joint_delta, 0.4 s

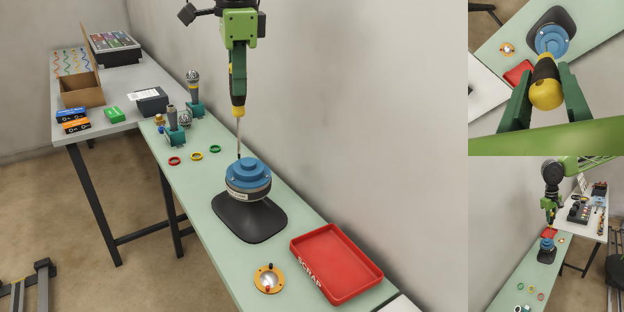R joints 6 39 70 0 71 54, 973 -89 325, 0 0 -100, 87 50 0, 33. Torso joints 578. Base. Camera 504 -286 530, 75 33 -57, 39 -92 -2

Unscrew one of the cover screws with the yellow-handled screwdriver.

R497490529500480880467 B500500500
